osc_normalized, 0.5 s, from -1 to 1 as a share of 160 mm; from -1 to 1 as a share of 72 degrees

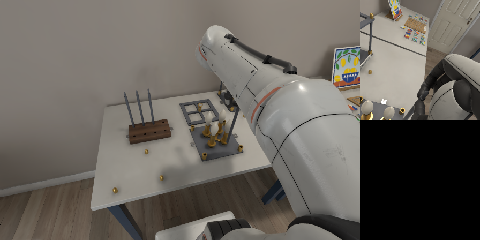R 436 -203 1113, 20 -8 -98, -19 -98 4, 0, tips 24 52 154, 26 79 156, 9 64 89, -15 60 79, -31 60 72. Base. Head -14 43. Camera 20 136 1496, 71 -18 -68, -25 -97 0

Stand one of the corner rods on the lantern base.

[0.011, -0.542, -0.185, 0.000, 0.000, 0.000, 1.00, 0.000, 0.000, 0.000, 0.000, 0.000, 0.000, 0.000, 0.000, 0.000, 0.000, 0.000, 0.000, 0.000, 0.000, 0.000, 0.000, 0.000, 0.000, 0.000, 0.000]
